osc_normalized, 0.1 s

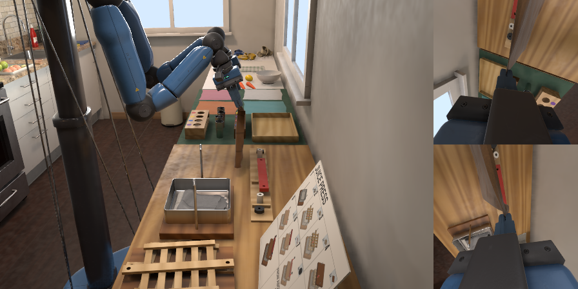R 482 -130 300, 37 -6 -93, 91 -16 38, 3. L 526 121 289, 37 -7 -93, -91 16 -38, 2. Base. Camera 232 -1426 709, 12 91 -40, 99 -14 -3

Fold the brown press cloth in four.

[0.000, 0.012, 0.000, 0.000, 0.000, 0.000, 0.89, 0.000, 0.000, 0.000, 0.000, 0.000, 0.000, 1.00, 0.000, 0.000, 0.000]
